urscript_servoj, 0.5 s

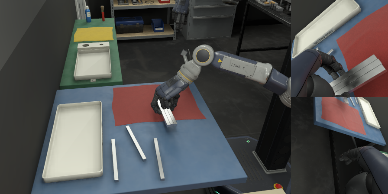R joints 88 70 -75 101 101 -84 -49, 395 -331 149, 0 0 -100, 51 86 0, 96, tips 15 -12 123, 24 105 124, 6 106 125, -10 40 66, -22 39 60. L joints 49 58 -75 84 36 -68 35, 601 252 57, 0 0 -100, -100 -8 0, 30, tips 15 -25 124, 24 -70 125, 6 -71 125, -10 -43 56, -22 -41 51. Torso joints 606. Base. Camera 777 1003 630, -11 -82 -56, -99 14 0
servoj([1.5435, 1.2181, -1.3012, 1.7657, 1.7605, -1.4688, -0.8626]) # right
rq_move(0) # right
set_thumb([0.015, -0.012, 0.123]) # right
set_index([0.024, 0.105, 0.124]) # right
set_middle([0.006, 0.106, 0.125]) # right
set_ring([-0.010, 0.040, 0.066]) # right
set_little([-0.022, 0.039, 0.060]) # right
servoj([0.8508, 1.0184, -1.3091, 1.4695, 0.6273, -1.1934, 0.6138]) # left
rq_move(175) # left
set_thumb([0.015, -0.025, 0.124]) # left
set_index([0.024, -0.070, 0.125]) # left
set_middle([0.006, -0.071, 0.125]) # left
set_ring([-0.010, -0.043, 0.056]) # left
set_little([-0.022, -0.041, 0.051]) # left
set_torso([0.606])
set_base([0.000, 0.000, 0.0000])

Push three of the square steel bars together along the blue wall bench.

servoj([1.5467, 1.2166, -1.3018, 1.7685, 1.7605, -1.4688, -0.8632]) # right
set_index([0.023, 0.106, 0.124]) # right
set_little([-0.021, 0.039, 0.060]) # right
servoj([0.5634, 1.0333, -1.3072, 1.3921, 0.5586, -1.2075, 0.7630]) # left
rq_move(215) # left
set_thumb([0.018, -0.050, 0.116]) # left
set_index([0.022, -0.056, 0.122]) # left
set_middle([0.005, -0.058, 0.120]) # left
set_little([-0.021, -0.041, 0.051]) # left
set_base([0.000, 0.000, 0.0001])
